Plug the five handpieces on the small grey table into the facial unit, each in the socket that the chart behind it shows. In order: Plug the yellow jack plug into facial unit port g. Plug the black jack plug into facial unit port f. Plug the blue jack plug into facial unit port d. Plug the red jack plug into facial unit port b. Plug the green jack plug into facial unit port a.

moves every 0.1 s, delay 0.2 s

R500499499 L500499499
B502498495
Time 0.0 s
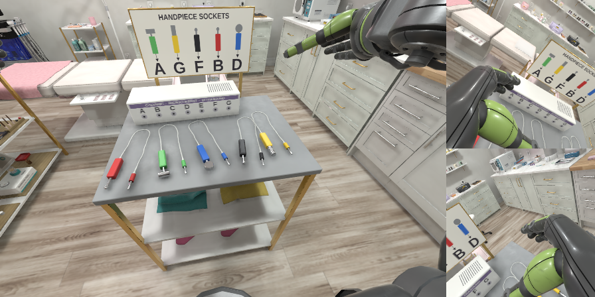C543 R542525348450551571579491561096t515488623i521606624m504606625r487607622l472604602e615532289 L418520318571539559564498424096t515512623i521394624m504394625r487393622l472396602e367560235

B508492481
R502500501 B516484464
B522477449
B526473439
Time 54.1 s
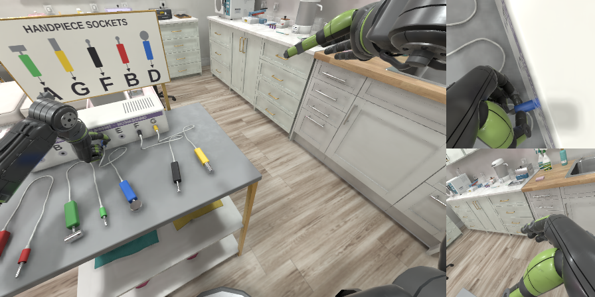C544 R542526348450551571579491561096t515488623i521606624m504606625r487607622l472604602e615532288 L399607363532566568566433534000t517464606i518442608m507455563r490457556l478458551e386578268

Lt501487493i503514492m500499498r499499498l500500499
Lt501492495i502509495r500499499
Lt500497499i500503499m500501500r501500500
Lt500501500i500499500m500501502r501501501l500500501
Lt500503501i500497500
Lt500504501i500496500m500500501
Lt499507500i499493499m500501505r500502503l500500502
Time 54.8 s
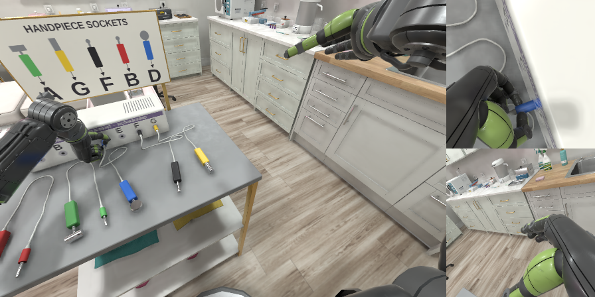C544 R542525348450551571579491561096t515488623i521606624m504606625r487607622l472604602e615532288 L399607363532566568566433534003t518466606i518441608m507455563r491457556l477458551e385578268

Lt499504500m500501507r499502506l501502505
Lt500501499i500497499m500501507l501503506
L499498499m499500506r500500502l501501503
L498495496r500500502l500500502
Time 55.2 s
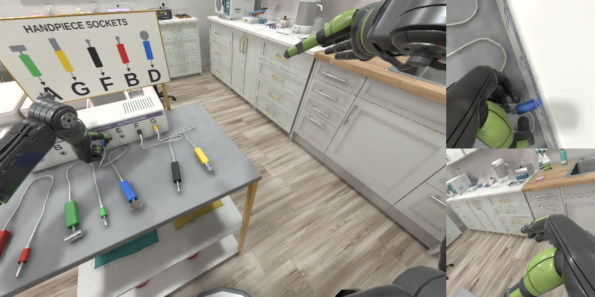C544 R542525348450551571579491561096t515488623i521606624m504606625r487607622l472604602e615532288 L399607363532566568566433534012t517473607i517434607m507457569r490459560l478459555e385578268

L497492492r500500502l500500502
L495487486501501500500m500500501
L493483481502504501500r500500502e485492483
L492483476505517503500r500500502l501500501
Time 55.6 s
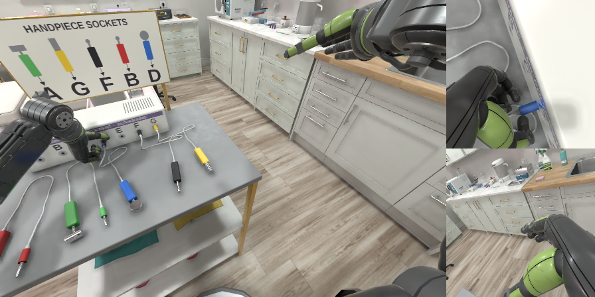C544 R542525348450551571579491561096t515488623i521606624m504606625r487607622l472604602e615532288 L398605361532566568566433534011t518472606i518434607m506457573r490459563l478460558e384578267

L492485473510530505500
L492487471512535506500
L492489470512535506500r500501501
L492491468512535506500
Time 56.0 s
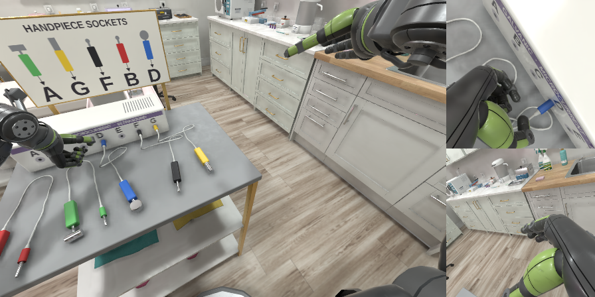C544 R542525348450551571578491561096t515488623i521606624m504606625r487607622l472604602e615532288 L396598352545562564574434512011t518471606i518434607m506457574r490459565l479460559e376575254

L493492467512536506500
L494493465512536506500
L493495463513536506500
L494498463513536506500
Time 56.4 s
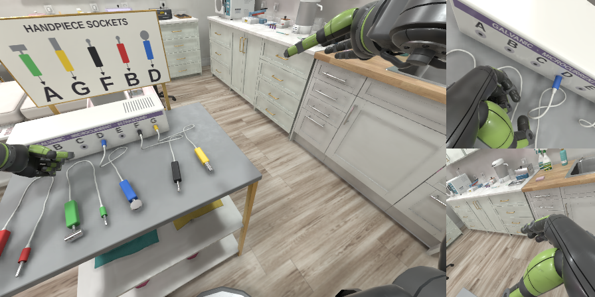C543 R542525348450551571578491561096t515488623i521606624m504606625r487607622l472604602e615532289 L394594336571558540570446454011t518471606i518434607m506457574r490460566l479460559e369572233

L494499464512536506500
L495501464512537507500
L496503464513537507500
L497504466513536506500
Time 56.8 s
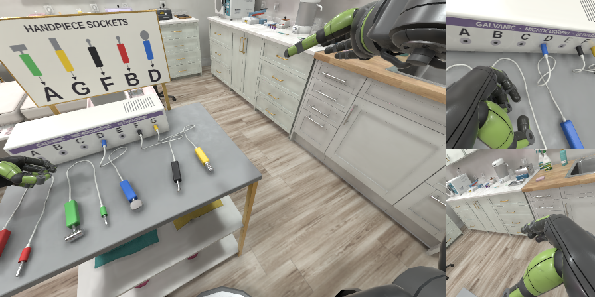C543 R542525348450551571578491561096t515488623i521606624m504606625r487607622l472604602e615532289 L391594319579560510539463416011t518471606i518434607m506457574r490460566l479460559e367566218

L497505468512536506500
L498507470512536507500e500504506
L499509471512536507500e500506509
L499510474512536506500
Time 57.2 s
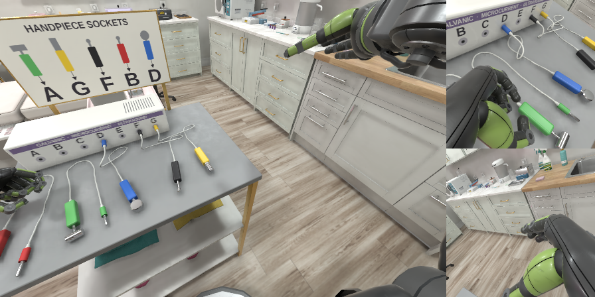C543 R542525348450551571579491561096t515488623i521606624m504606625r487607622l472604602e615532289 L389596305573567485497480402011t518471606i518434607m506457574r490460566l479460559e367565215

L500513476512536506500
L500514480512536507500
L500514484511536507500
L501514489511534506500
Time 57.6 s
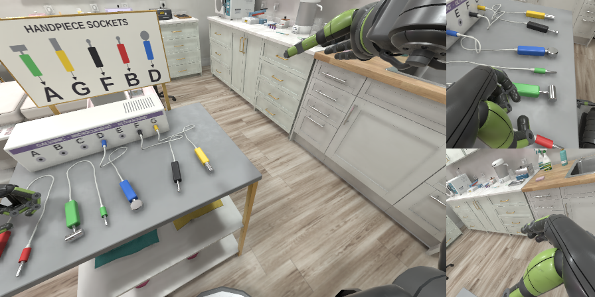C543 R542525348451551571579491561096t515488623i521606624m504606625r487607622l472604602e615532289 L387602292548579463443497418011t518471606i518434607m506457574r490460566l479460559e367569219

L502514492510531506500
L502511496508523505500
L501508498505515503500
L501504499502508501500
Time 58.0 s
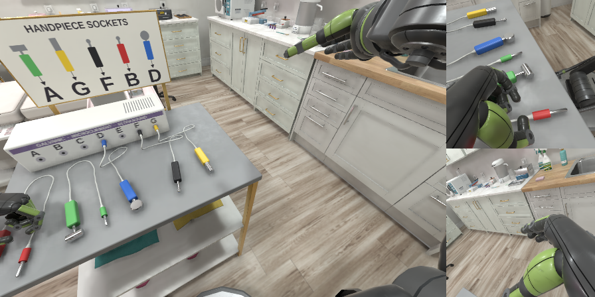C543 R542525348451551571579491561096t515488623i521606624m504606625r487607622l472604602e615532289 L386609287522589460411501454011t518471606i518434607m506457574r490460566l479460559e368575226

L501500500501503501500
hold
hold
hold
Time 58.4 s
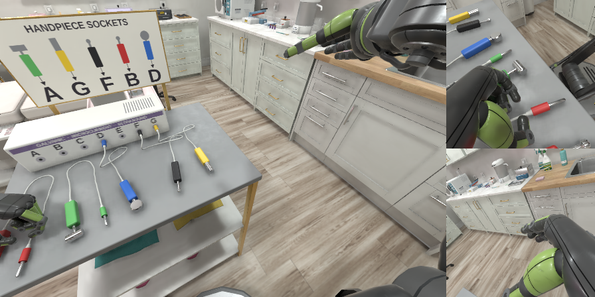C543 R542525348451551571579491561096t515488623i521606624m504606625r487607622l472604602e615532289 L386611287516591461407500463011t518471606i518434607m506457574r490460566l479460559e369576229

hold
L503501493
L505503488
L506504487
L505505489
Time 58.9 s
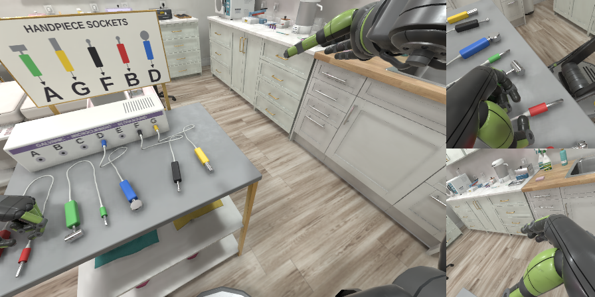C543 R542525348450551571579491561096t515488623i521606624m504606625r487607622l472604602e615532289 L387611285515591461407500463011t518471606i518434607m506457574r490460566l479460559e369576227

L503507494
L501510498
L500510500
L501507500
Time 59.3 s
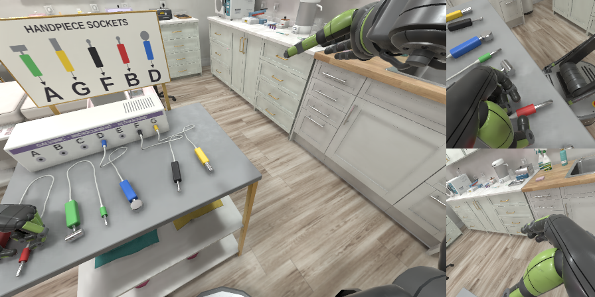C543 R542525348450551571579491561096t515488623i521606624m504606625r487607622l472604602e615532289 L389614282515591461407500463011t518471606i518434607m506457574r490460566l479460559e368574222

L501503500500501500500
Li499500501
Lt499500501
hold
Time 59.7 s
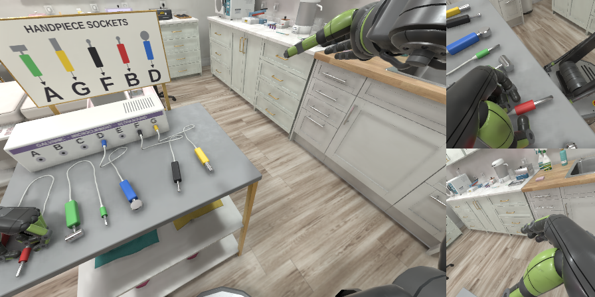C543 R542525348450551571579491561096t515488623i521606624m504606625r487607622l472604602e615532289 L388617282515591461407500464011t518471606i518434607m506457574r490460566l479460559e368575223

Lt499496501i500505501
Lt500495500
Li501505500
Li501505500
L500501499i501505500
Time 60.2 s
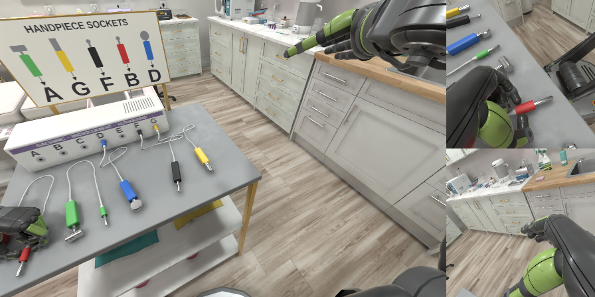C543 R542525348450551571579491561096t515488623i521606624m504606625r487607622l472604602e615532289 L388617282515591461407500464005t518468606i518438608m506457574r490460566l479460559e368575223

Lt500502500i500501500
Lt500500499i500502498m500500499r500500499
Lt500496498i500504497m500500497r500500497l500500497
L500500499t501494497i501506497
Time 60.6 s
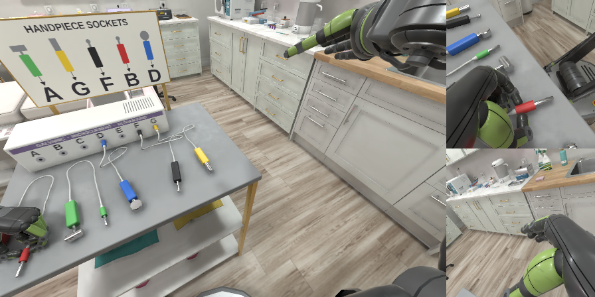C543 R542525348450551571579491561096t515488623i521606624m504606625r487607622l472604602e615532289 L388617282516591461407500464004t518468606i519441608m506457574r490460566l479460559e368575223

L500495499m500500497r500500497
L501490500500499500500t500495498m500500497r500500497l501499498
L501484501499496499500t499497500i500503500m500500497r500500497l501499498
L500480502497490498500t499498500m500500497r500500497l500499498
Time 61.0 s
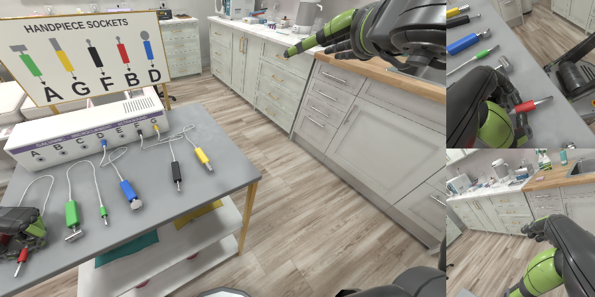C543 R542525348451551571579491561096t515488623i521606624m504606625r487607622l472604602e615532289 L388616282515591461407500464002t518466605i519442607m506457570r490460563l479460556e368575222

L499479505493479497500t500498499m500500497l500500498
L498480508489470495500r500499498l500500498
L498483510488466494500m500499498
L498485513488466494500
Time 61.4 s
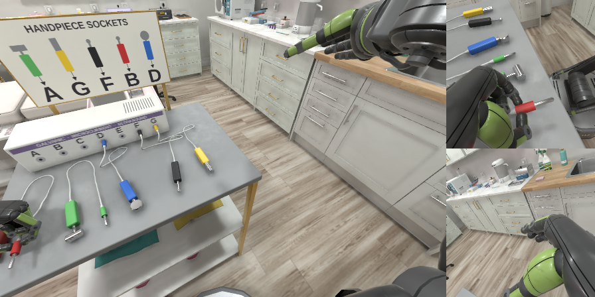C543 R542525348450551571579491561096t515488623i521606624m504606625r487607622l472604602e615532289 L389608284528587459417500444002t517466606i518442608m506457566r490460559l479459554e368572221

L498487516488466494500r500498499
L498489518488465494500
L498491519488464495500i501504498
L497492521488464495500t501497498i501505497
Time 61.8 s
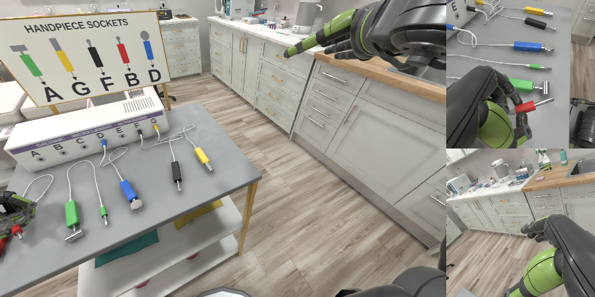C543 R542525348450551571579491561096t515488623i521606624m504606625r487607622l472604602e615532289 L389601290556575465456491411003t518466606i518442608m506456565r490458558l479459553e367566215

L497494523488464494500t501496498m500500499r499499499l500499499
L497496523488465494500t501495498i501506497
L497498524488465494500i501507497m500499498l500499499
L498499525489465495500t500494497i501507496r500500499
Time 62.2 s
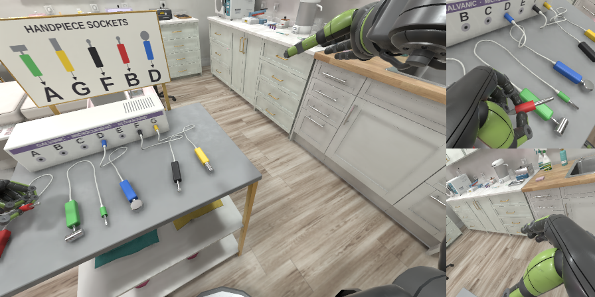C543 R542525348451551571579491561096t515488623i521606624m504606625r487607622l472604602e615532289 L388599301575565487506475403002t518466606i518442608m506456564r490457557l478459552e367558210

L498500525488465495500
L497501525488465494500t501492497i502508496
L497503526488464494500
L497504526488464494500e499523519
